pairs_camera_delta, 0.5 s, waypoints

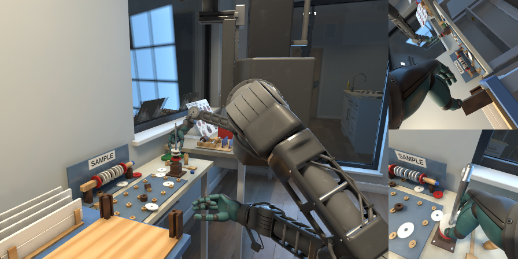R -104 102 1439, -6 98 -17, -91 1 41, 27, tips 16 18 124, 15 75 125, 6 45 63, -10 43 55. L 10 256 820, -100 4 -8, 8 22 -97, 45, tips 15 -17 124, 24 -77 126, 7 -77 125, -10 -40 66. Base. Camera 557, 0 -98 -22

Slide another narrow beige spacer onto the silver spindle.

R: position x=+8 y=-37 z=+14 grip=+6 thumb thumb_x=+0 thumb_y=-4 thumb_z=+0 index index_x=+0 index_y=+4 index_z=+0 middle middle_x=+0 middle_y=-1 middle_z=+5 ring ring_x=+0 ring_y=-2 ring_z=+5 | L: position x=+0 y=+0 z=+0 rotation rx=-0.6 ry=+0.0 rz=+0.1 grip=+1 thumb thumb_x=+0 thumb_y=+0 thumb_z=+0 index index_x=+0 index_y=+0 index_z=+0 middle middle_x=+0 middle_y=+0 middle_z=+0 ring ring_x=+0 ring_y=+0 ring_z=+0 | base forward=+0 left=-1 turn_left=+0.0
